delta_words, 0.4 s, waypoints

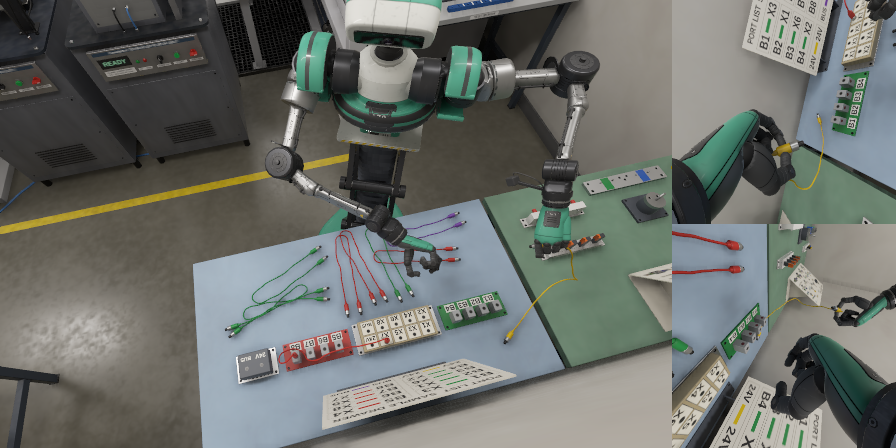R 230 995 356, 20 50 -84, 97 0 23, 14, tips 17 26 106, 17 67 108, 6 43 74, -10 40 66, -21 39 59. L 530 896 396, 36 92 -16, 40 1 92, 2, tips 18 -34 106, 19 -57 108, 7 -45 62, -10 -43 56, -22 -41 51. Base. Camera 2021, -3 88 47, 100 3 0

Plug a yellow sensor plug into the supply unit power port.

R right 0t500500500i500500500m500500500r500500499l500500500 L left 16 up 72 away 33 tipnear 6 cw 22 tipright 9 close 2t502488494i502514492m500500501r500500500l501500500 B500500500
